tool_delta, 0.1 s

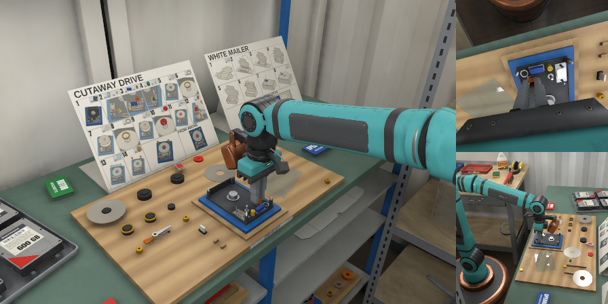R 82 587 778, 0 100 0, -72 0 -69, 11. Base. Camera 647, 1 51 86, 100 -1 0

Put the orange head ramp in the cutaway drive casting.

R500500503500500499496 B500500500
